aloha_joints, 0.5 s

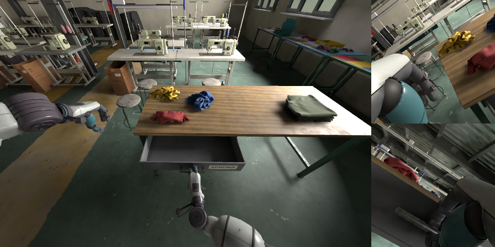R joints 21 32 -63 106 -78 -64 102, 519 -41 707, 77 -1 -64, 64 -1 77, 0, tips 22 49 151, 31 65 154, 7 64 153. L joints 86 88 -74 132 46 -54 58, 597 392 1055, 17 0 -99, -99 -1 -17, 40, tips 21 -28 153, 29 -88 154, 5 -89 154. Torso joints 501. Base. Head 0 45. Camera 184 0 1471, 71 0 -71, 0 -100 0
[1.510, 1.540, -1.290, 2.298, 0.796, -0.946, 1.021, 0.34, 0.021, -0.028, 0.153, 0.029, -0.088, 0.154, 0.005, -0.089, 0.154, 0.366, 0.550, -1.095, 1.852, -1.354, -1.114, 1.778, 0.00, 0.022, 0.049, 0.151, 0.031, 0.065, 0.154, 0.007, 0.064, 0.153, 0.501, 0.000, 0.000, 0.000, 0.000, 0.786]

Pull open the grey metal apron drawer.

[1.509, 1.541, -1.291, 2.300, 0.795, -0.947, 1.022, 0.34, 0.021, -0.027, 0.153, 0.029, -0.089, 0.154, 0.006, -0.089, 0.154, 0.335, 0.561, -1.102, 1.878, -1.377, -1.132, 1.774, 0.00, 0.027, 0.080, 0.137, 0.028, 0.043, 0.143, 0.007, 0.057, 0.149, 0.501, 0.000, 0.000, 0.000, 0.000, 0.786]
